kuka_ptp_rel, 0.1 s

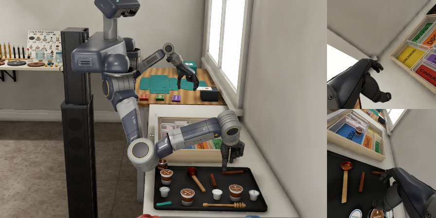R joints 62 57 -61 80 84 -90 -59, 492 -299 890, 0 0 -100, 39 92 0, 61, tips 15 9 124, 24 85 125, 6 85 125, -10 40 66, -21 39 60. L joints 93 62 -58 106 77 -90 -15, 397 420 983, 0 0 -100, -97 26 0, 70, tips 15 -4 124, 24 -89 126, 6 -89 125, -10 -40 66, -21 -39 60. Torso joints 541. Base. Camera 211 -1525 1531, 3 94 -33, 100 -2 2

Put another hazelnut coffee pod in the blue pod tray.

R: PTP_REL {A1 0.03, A2 1.39, A3 0.81, A4 -3.72, A5 0.30, A6 0.27, A7 -1.32}
R: GRIP(61.6)
L: PTP_REL {A1 -0.09, A2 0.22, A3 0.18, A4 -0.03, A5 0.18, A6 -0.12, A7 0.13}
L: GRIP(70.6)
SET_torso({t1 -1.5})
